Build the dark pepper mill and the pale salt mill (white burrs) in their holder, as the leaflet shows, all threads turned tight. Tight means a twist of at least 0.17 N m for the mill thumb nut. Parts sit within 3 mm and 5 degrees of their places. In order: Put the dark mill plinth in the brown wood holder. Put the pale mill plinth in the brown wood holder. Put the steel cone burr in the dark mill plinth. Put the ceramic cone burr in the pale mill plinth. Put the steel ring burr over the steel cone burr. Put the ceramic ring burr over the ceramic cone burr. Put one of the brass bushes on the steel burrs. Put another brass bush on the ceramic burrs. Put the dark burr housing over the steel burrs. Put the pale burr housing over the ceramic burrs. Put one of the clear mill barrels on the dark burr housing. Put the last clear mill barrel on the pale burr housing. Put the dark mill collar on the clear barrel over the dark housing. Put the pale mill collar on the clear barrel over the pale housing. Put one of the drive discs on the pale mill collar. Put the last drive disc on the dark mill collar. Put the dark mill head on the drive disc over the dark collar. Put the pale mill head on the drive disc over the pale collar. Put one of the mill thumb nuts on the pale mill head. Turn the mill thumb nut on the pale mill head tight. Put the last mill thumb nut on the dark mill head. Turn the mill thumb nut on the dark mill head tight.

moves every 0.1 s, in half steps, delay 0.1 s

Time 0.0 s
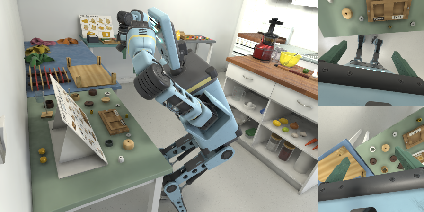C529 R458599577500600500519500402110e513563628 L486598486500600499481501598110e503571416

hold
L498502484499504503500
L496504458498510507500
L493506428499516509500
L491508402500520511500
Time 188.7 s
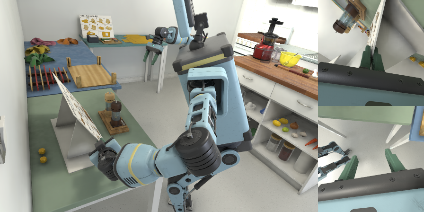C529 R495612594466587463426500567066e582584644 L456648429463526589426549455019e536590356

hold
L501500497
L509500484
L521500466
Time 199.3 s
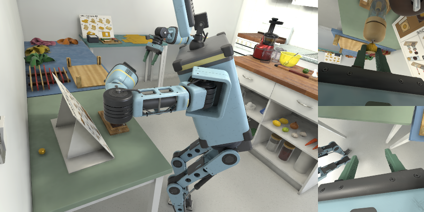C529 R495612594466587463426500567066e582583644 L450626511455570555423500437023e477588402

L500492500
L500496500
hold
hold
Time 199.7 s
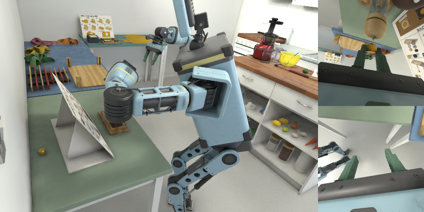C529 R495612594466586463426500567066e582583644 L450625511455570555423500437023e477588402

L501502502
L502506506501500502500
L501510504
L501512502
L500512500
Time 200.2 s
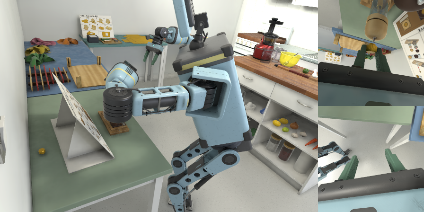C529 R495612594466586463426500567066e582583644 L450626511454569556423500437023e477589403

L500510500
L500506500
L500508500
hold
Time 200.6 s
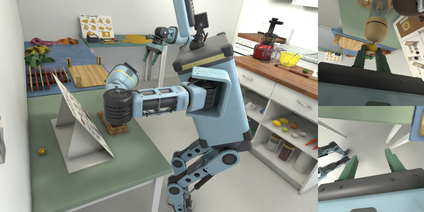C529 R495612594466586463426500567066e582583644 L450627511454569556423500437023e477590403

hold
L500500500
L500490500
L498484501
L500484500
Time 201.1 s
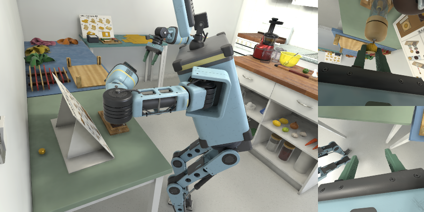C529 R495612594466587463426500567066e582583644 L450626511454569556423500437023e477589403

hold
L500498500
hold
hold
L500502500
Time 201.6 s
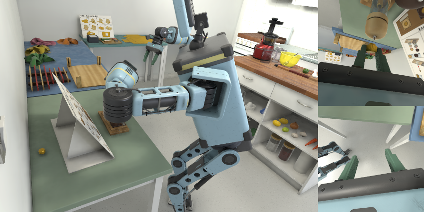C529 R495612594466586463426500567066e582583644 L450625511454569556423500437023e477588403

L498506501500502500500e500496496
L498510501
L499510498
L500510500
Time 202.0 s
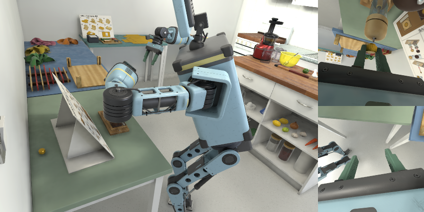C529 R495612594466586463426500567066e582584644 L450627511455569556422500437023e477589403

L500510500
L500508500
L500508500
hold
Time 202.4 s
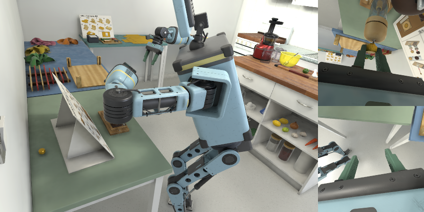C529 R495612594466586463426500567066e582584644 L450628511454569556422500437023e477589403

hold
L500500500
L500490500
L500484500
L501484497
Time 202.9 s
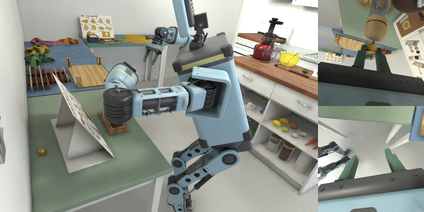C529 R495612594466587463426500567066e582584644 L450626511455569556422500437023e477588403

hold
hold
hold
L498502501
L497506499
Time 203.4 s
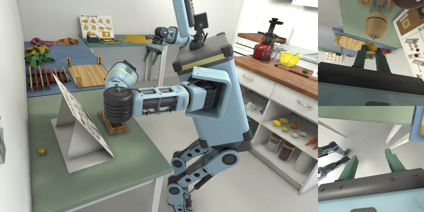C529 R495612594466586463426500567066e582584644 L450625511455569556422500437023e477588402

L497510499
L497510499
L500510500
L500510500
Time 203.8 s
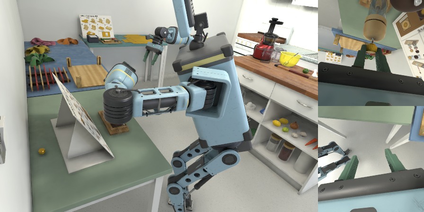C529 R495612594466586463426500567066e582584644 L449627511455569556422500437023e477589402

L500508500
L500506500
hold
hold
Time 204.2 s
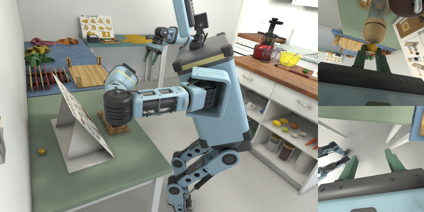C529 R495612594466586463426500567066e582584644 L449629511455569556422500437023e477590402

hold
L500502500
L500502500500502500500
L500504500
L500502500500500500523
hold
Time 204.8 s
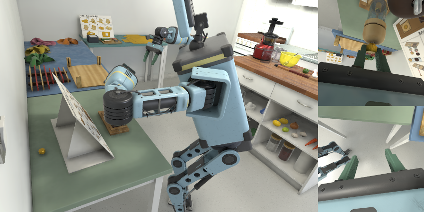C529 R495612594466586463426500567066e582584644 L449629511455569556422500438023e477591402

hold
hold
L500498500499498498500
L499484498496484495500e493480514
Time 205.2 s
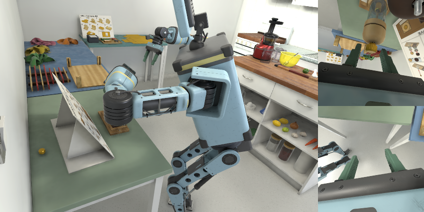C529 R495612594466586463426500567066e582584644 L449629511455569556422500438046e477590402

L496468495493468492500e485466534
L496462495489450487500e478458558
L495466493486436482500e475456579
L495468493487428477500e478454586
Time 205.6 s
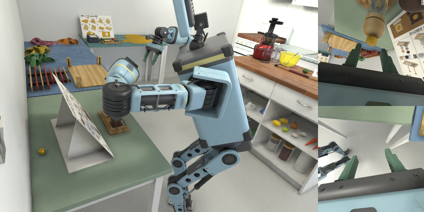C529 R495612593466587463426500567066e582584644 L449623510447576538442501418046e473582414

L498472494490428476500
L500476496492428475500
L500480496496428474500
L503486497500428474500e500466560
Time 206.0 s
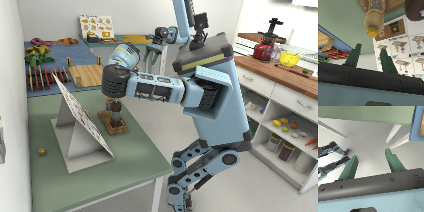C529 R495612594466587463426500567066e582584644 L448617509451587504492500400046e471576431

L504492499503428475500e506452547
L504498499506428476500e506462536
Re502500499 L504504500510430477500e507470528
L504514500513430480500
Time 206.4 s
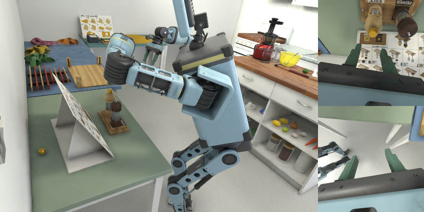C529 R495612594466586463426500567066e582584644 L449616508472595486544500410046e472568439

L505518502516428481500e497510508
L506522504519428482500e496518495
L504526505522428485500
L504528505523428489500
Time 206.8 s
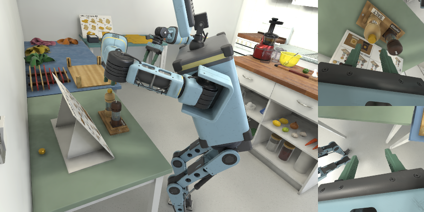C529 R495612594466587463426500567066e582584644 L450620509493599489584500446046e471571439

L502522506522434491500
L501514502513460495500
L501504502504486499500
hold
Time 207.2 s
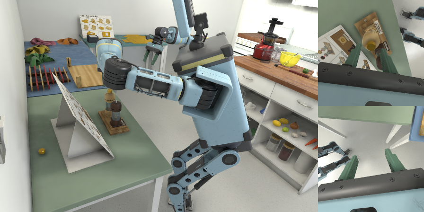C529 R495612593466586463426500567066e582584644 L450624510501600500598499481046e470575435

L500500500
L499502498500500500489
L500512496
L500524496501502502500
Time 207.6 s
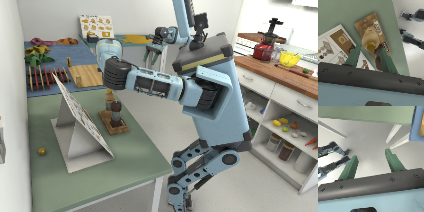C529 R495612594466586463426500567066e582584644 L450624510501600500598499482036e470575435

L499528498
L500526500
L500520500
L500512500500500500465
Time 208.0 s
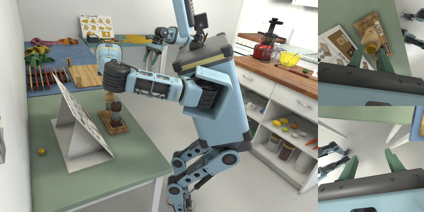C529 R495612594466586463426500567066e582584644 L450630509500600500598500481035e470578434

hold
hold
L500500500
L500500500500508500500
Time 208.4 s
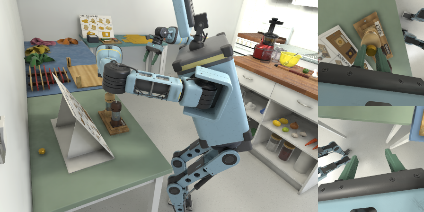C529 R495612594466586463426500567066e582584644 L450631509500600500598500481024e470578434

L500500500500548500500
L500500500500592500500
L500500500500614500500
L500500500500618500500
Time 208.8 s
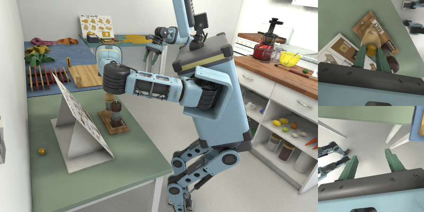C529 R495612594466586463426500567066e582584644 L450631509500600500580500440024e470580434

L500500500500616500500
L500500500500618500500
L500502500500618500500e501498497
L502502499501618502500
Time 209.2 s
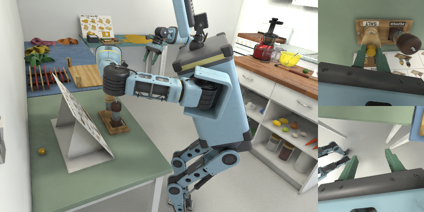C529 R495612594466586463426500567066e582584644 L450631509500600500505500400024e470580434

L502502499501618502500
L500502500500618500500
L500502500500618500500
L500502500500618500500
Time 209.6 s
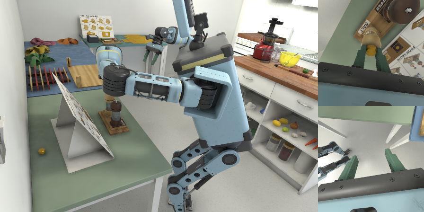C529 R495612594466587463426500567066e582584644 L450631509500600500427500432024e470581434

L500502500500618500500
L500502500500618500500
L500502500500618500500
L500502500500618500500
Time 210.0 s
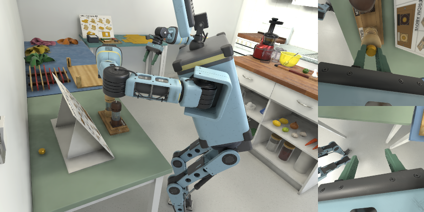C529 R495612594466586463426500567066e582584644 L450631509500600500401500511024e470583434

L500502500500618500500e500498500
L499502498500618500500
L499502498500618500500
L500502500500618500500
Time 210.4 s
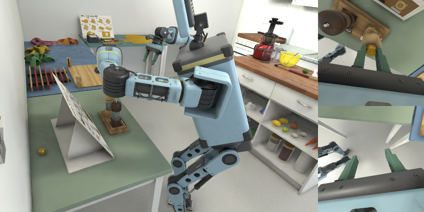C529 R495612594466586463426500567066e582584644 L450631509500600500445500584024e470583434

L500502500500618500500
L500502500500618500500
L500502500500618500500
L500502500500618500500
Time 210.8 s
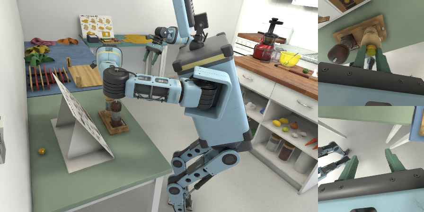C529 R495612594466586463426500567066e582584644 L451631509500600500529500596024e470584434

L500502500500618500500
L500502500500610500500e500496500
L500502500500570500500
hold
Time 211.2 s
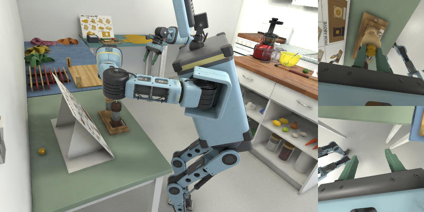C529 R495612594466586463426500567066e582584644 L450631509500600500589500545024e470583434

hold
hold
L500502500500500500510
hold
